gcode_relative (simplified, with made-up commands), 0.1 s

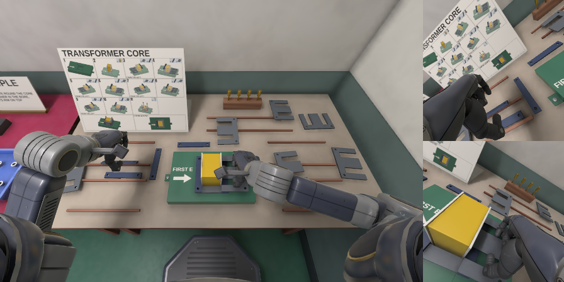R 358 -75 39, -1 19 -98, 100 -2 -1, 24, tips 17 20 107, 17 73 108, 6 45 62, -10 43 56, -22 42 51. L 381 270 113, 0 0 -100, -100 0 0, 28, tips 16 -17 106, 16 -77 107, 7 -44 74, -10 -40 66, -22 -39 60. Base. Head 0 55. Camera 105 0 592, 57 0 -82, 0 -100 0

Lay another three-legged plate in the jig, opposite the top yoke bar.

T1 G91 G1 X0.0 Y1.0 Z-0.3 A0.0 B0.0 C0.0 S8.6
T2 G91 G1 X0.0 Y0.0 Z0.0 A0.0 B0.0 C0.0 S28.2
